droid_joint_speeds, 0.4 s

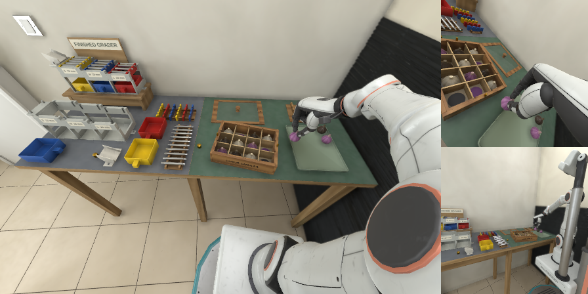R joints 24 -9 119 27 57 -89, 537 -71 141, 7 2 -100, 89 45 7, 0, tips 21 52 176, 23 79 178, 9 63 89, -14 60 80, -31 59 72. Torso joints 373. Base. Camera 16 168 614, 63 10 -77, 16 -99 0

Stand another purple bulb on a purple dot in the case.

[-0.71, 0.06, -0.06, -0.05, -0.30, 0.49, 1.00, 0.000, 0.000, 0.000, 0.000, 0.000, 0.000, 0.000, 0.003, -0.001, 0.000, 0.000, 0.000, 0.000, 0.000, 0.000, 0.000, 0.000, 0.000, 0.000]
